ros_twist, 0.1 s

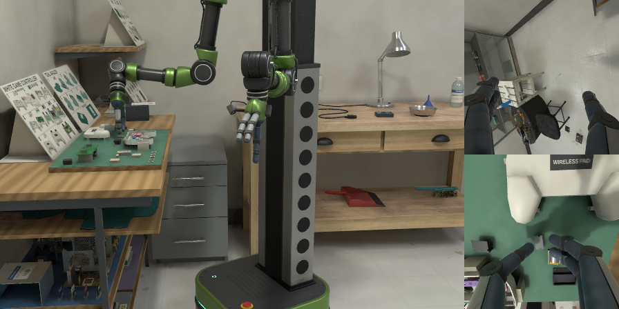R 459 -335 54, 0 0 -100, -38 -92 0, 23, tips 0 -21 146, 12 20 147, -12 19 147. L 346 470 131, 43 40 -81, -60 -54 -59, 126, tips 0 75 145, 12 -74 147, -12 -74 147. Base. Camera 1059 1621 474, -48 -84 -26, -87 50 -1

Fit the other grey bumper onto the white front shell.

right_twist: {linear: {x: 0.001, y: 0.005, z: -0.051}, angular: {x: -0.02, y: -0.03, z: -0.01}}
right_gripper: {position: 0.023}
right_thumb: {thumb_x: 0.000, thumb_y: 0.000, thumb_z: 0.000}
right_index: {index_x: 0.000, index_y: 0.000, index_z: 0.000}
right_middle: {middle_x: 0.000, middle_y: 0.000, middle_z: 0.000}
left_twist: {linear: {x: 0.000, y: 0.000, z: 0.000}, angular: {x: 0.00, y: 0.00, z: 0.00}}
left_gripper: {position: 0.126}
left_thumb: {thumb_x: 0.000, thumb_y: 0.000, thumb_z: 0.000}
left_index: {index_x: 0.000, index_y: 0.000, index_z: 0.000}
left_middle: {middle_x: 0.000, middle_y: 0.000, middle_z: 0.000}
cmd_vel: {linear: {x: 0.000, y: 0.000}, angular: {z: 0.00}}
